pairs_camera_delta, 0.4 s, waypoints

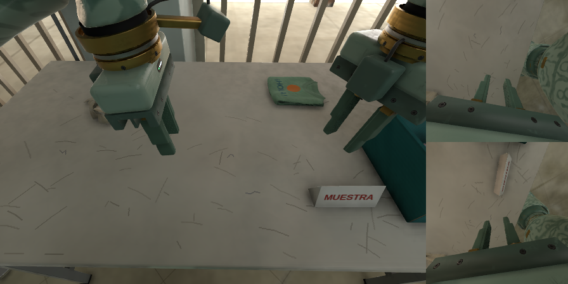R 188 -11 286, -7 67 74, 42 69 -58, 28. L -64 -8 287, 13 64 75, -2 76 -65, 30. Base. Head 0 50. Camera 414, 0 -64 -77

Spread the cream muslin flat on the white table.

R: position x=+1 y=+0 z=+0 rotation rx=+0.0 ry=-0.1 rz=+0.1 | L: position x=+1 y=+0 z=-1 rotation rx=+0.0 ry=-0.1 rz=+0.1 | base forward=+0 left=+65 turn_left=+0.0 | head pan=+0.0 tilt=-0.2
